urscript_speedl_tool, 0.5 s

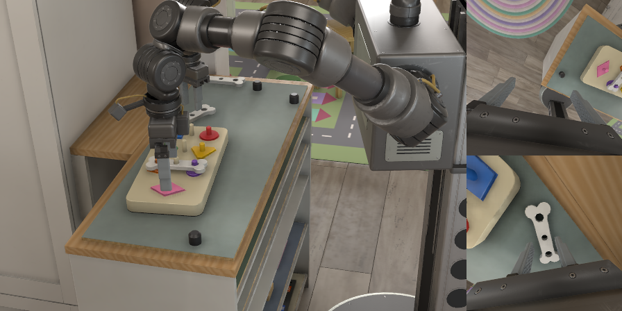R -151 966 1939, 1 100 0, -71 0 70, 42. L -151 765 1265, 0 100 0, 2 0 100, 110. Base. Camera 1024, -2 51 86, 100 4 0

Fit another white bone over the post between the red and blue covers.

speedl(in_tool([0.001, 0.000, 0.058, 0.00, 0.00, 0.00]), a=5) # right
rq_move(157) # right
speedl(in_tool([0.000, 0.000, 0.000, 0.00, 0.00, 0.00]), a=5) # left
rq_move(0) # left
set_base([0.000, 0.000, 0.000])
